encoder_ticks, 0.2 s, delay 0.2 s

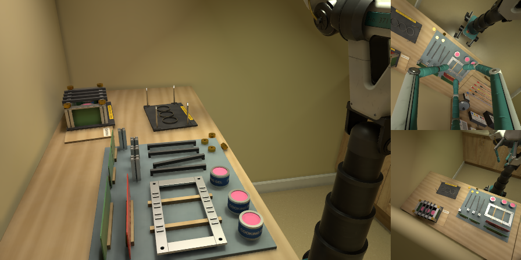R joints -18 144 45 95 -36 93 127, 399 -142 524, 1 7 -100, -3 100 7, 42, tips 0 -28 199, 24 14 199, -24 14 200. Torso joints 423. Base. Camera 683 558 521, -26 -86 -44, -96 28 1
1843,3683,2560,3131,1636,3106,3494,42,0,-28,199,24,14,199,-24,14,200,423,0,0,2048

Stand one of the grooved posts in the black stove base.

1881,3572,2482,3127,1645,3070,3341,42,0,-27,199,23,14,199,-23,14,199,423,0,0,2048
